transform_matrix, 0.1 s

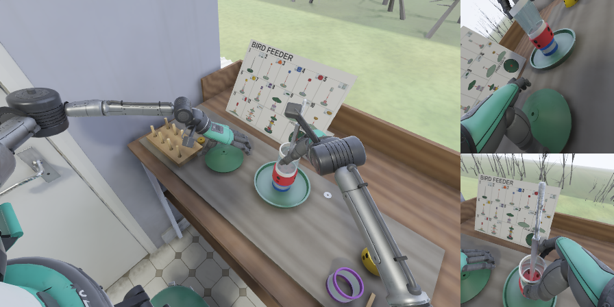R 588 -12 1112, 0 51 -86, 100 -1 0, 61, tips 15 6 125, 24 82 125, 6 83 125, -10 42 56, -22 41 51. L 543 204 973, 5 2 -100, -71 71 -2, 96, tips 15 36 106, 21 -129 107, 4 -131 108, -13 -130 104, -31 -125 83. Base. Camera 200 -159 1538, 48 47 -74, 69 -73 -1
right matrix: 0.010 1.000 0.005 0.588 0.861 -0.011 0.508 -0.012 0.508 -0.001 -0.861 1.112; gripper: 0.061; thumb: 0.015 0.006 0.125; index: 0.024 0.082 0.125; middle: 0.006 0.083 0.125; ring: -0.010 0.042 0.056; little: -0.022 0.041 0.051
left matrix: -0.705 -0.707 0.049 0.543 -0.707 0.707 0.020 0.204 -0.048 -0.021 -0.999 0.973; gripper: 0.096; thumb: 0.015 0.036 0.106; index: 0.021 -0.129 0.107; middle: 0.004 -0.131 0.108; ring: -0.013 -0.130 0.104; little: -0.031 -0.125 0.083
base: 0.000 0.000 0.000

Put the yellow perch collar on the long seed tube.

right matrix: 0.002 1.000 0.001 0.588 0.874 -0.002 0.485 -0.032 0.485 0.000 -0.874 1.123; gripper: 0.088; thumb: 0.015 -0.009 0.125; index: 0.024 0.100 0.125; middle: 0.006 0.100 0.125; ring: -0.010 0.040 0.063; little: -0.021 0.039 0.057
left matrix: -0.705 -0.707 0.049 0.543 -0.707 0.707 0.020 0.204 -0.048 -0.020 -0.999 0.973; thumb: 0.015 0.036 0.107; ring: -0.013 -0.131 0.104
